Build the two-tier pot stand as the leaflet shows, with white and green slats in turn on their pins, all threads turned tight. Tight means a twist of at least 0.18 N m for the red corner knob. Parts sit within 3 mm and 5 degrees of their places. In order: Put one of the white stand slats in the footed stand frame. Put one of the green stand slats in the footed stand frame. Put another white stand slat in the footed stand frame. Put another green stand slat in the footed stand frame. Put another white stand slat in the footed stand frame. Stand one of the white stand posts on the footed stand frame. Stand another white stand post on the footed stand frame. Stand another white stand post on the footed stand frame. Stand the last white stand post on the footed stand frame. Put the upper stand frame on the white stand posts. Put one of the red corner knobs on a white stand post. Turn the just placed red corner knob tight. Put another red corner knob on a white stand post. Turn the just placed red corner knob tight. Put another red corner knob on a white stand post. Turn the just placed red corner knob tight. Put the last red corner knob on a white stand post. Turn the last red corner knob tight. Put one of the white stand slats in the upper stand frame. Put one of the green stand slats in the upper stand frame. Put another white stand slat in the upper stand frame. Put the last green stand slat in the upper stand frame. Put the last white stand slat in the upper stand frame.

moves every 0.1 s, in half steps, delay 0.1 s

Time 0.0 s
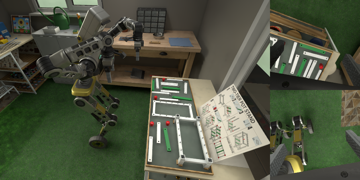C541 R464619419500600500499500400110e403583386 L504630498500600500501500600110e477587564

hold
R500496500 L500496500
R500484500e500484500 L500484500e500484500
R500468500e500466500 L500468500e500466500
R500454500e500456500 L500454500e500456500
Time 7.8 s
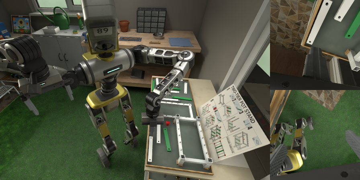C541 R426594337500600500420500440110e363558366 L522676355500596471600500499000e569596419

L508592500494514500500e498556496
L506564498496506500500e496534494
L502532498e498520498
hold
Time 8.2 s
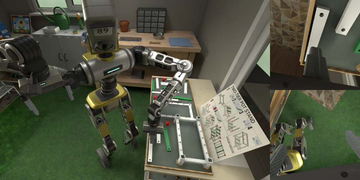C541 R427594337500600500420500440110e363558366 L524696355495594466599500487000e569608419

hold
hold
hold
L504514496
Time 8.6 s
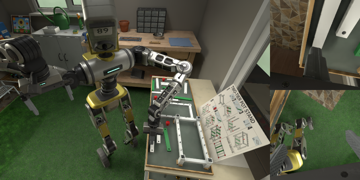C541 R426594337500600500420500440110e363558366 L524698355495594466599500487000e569609419

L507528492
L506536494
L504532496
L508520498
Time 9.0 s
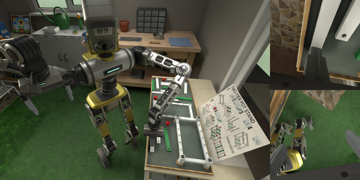C541 R426594337500600500420500440110e363558366 L525702354496594466599500487000e568612418

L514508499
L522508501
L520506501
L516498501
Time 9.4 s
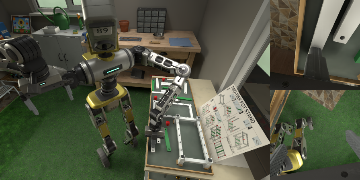C541 R426594337500600500420500440110e363558366 L527704353495594466599501487000e568613419

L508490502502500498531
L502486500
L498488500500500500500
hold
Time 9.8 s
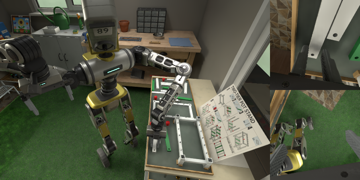C541 R427594337500600500420500440110e363558366 L529702353496594466599500487031e569612419

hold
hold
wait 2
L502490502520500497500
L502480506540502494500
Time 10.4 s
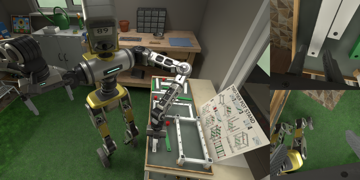C541 R427594337500600500420500440110e363558366 L529702354496595468599500487031e569611419

L500478504546504493500
L500486502542504495500e461484448
L500492500526502498500e474494468
L500498500510500499500
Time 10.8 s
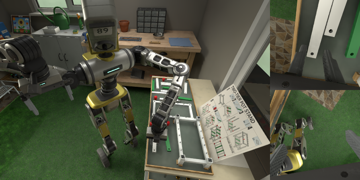C541 R426594337500600500420500440110e363558366 L529698354500600498599500485031e562606409

hold
hold
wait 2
L498500502
hold
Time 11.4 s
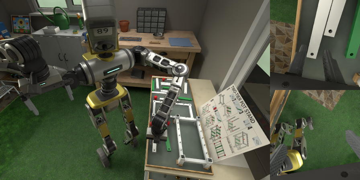C541 R426594337500600500420500440110e363558366 L529698354500600500599500485031e561606408

hold
hold
L502520500
L502540500
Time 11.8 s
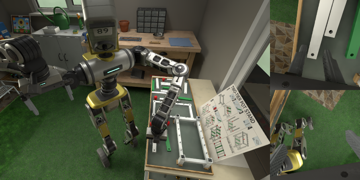C541 R426594337500600500420500440110e363558366 L529698354500600500599500485031e561606408

L500548500
L500540500
L498522500
L500506500
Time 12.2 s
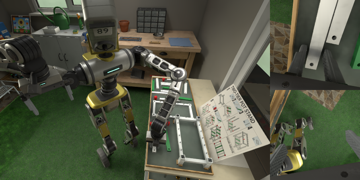C541 R426594337500600500420500440110e363558366 L529707354500600500599500485031e559612407

hold
L500500500
L500500500500500500469
hold
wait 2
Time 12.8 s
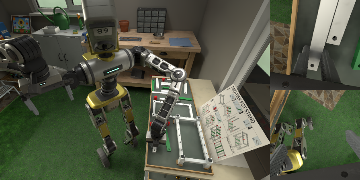C541 R426594337500600500420500440110e363558366 L529707354500600500599500485021e559613407

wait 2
L500482500
L502460498500504500500
L508434496500524500500e513456509
L518418495500548500500e515448513
